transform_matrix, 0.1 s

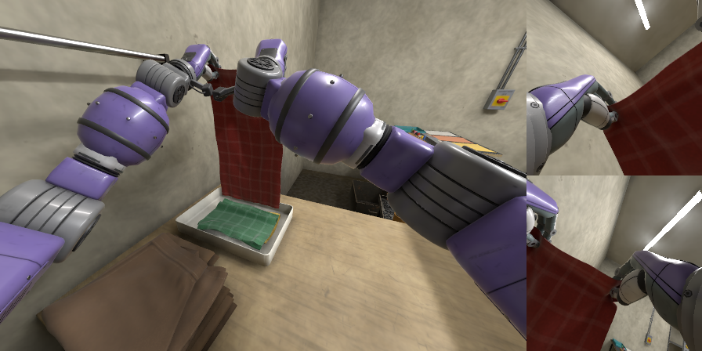R 734 52 482, 94 -10 -34, 34 -4 94, 0, tips 14 48 121, 25 50 125, 4 54 126, -12 47 122. L 794 224 489, 94 -10 -34, -34 3 -94, 0, tips 14 -49 120, 22 -55 125, 4 -54 126, -13 -48 122. Base. Head 7 26. Camera 203 11 446, 89 11 -44, 12 -99 0
right matrix: 0.106 0.336 0.936 0.734 0.994 -0.039 -0.099 0.052 0.004 0.941 -0.338 0.482; gripper: 0.000; thumb: 0.014 0.048 0.121; index: 0.025 0.050 0.125; middle: 0.004 0.054 0.126; ring: -0.012 0.047 0.122
left matrix: -0.108 -0.335 0.936 0.794 -0.994 0.032 -0.103 0.224 0.005 -0.942 -0.337 0.489; gripper: 0.000; thumb: 0.014 -0.049 0.120; index: 0.022 -0.055 0.125; middle: 0.004 -0.054 0.126; ring: -0.013 -0.048 0.122
base: 0.000 0.000 0.000
head: 0.119 0.451

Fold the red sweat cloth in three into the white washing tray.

right matrix: 0.107 0.336 0.936 0.734 0.994 -0.039 -0.099 0.051 0.003 0.941 -0.338 0.482; thumb: 0.019 0.067 0.110; index: 0.019 0.035 0.117; middle: 0.005 0.043 0.121
left matrix: -0.108 -0.335 0.936 0.794 -0.994 0.032 -0.103 0.225 0.005 -0.942 -0.337 0.489; thumb: 0.018 -0.067 0.111; index: 0.020 -0.038 0.117; middle: 0.005 -0.044 0.120
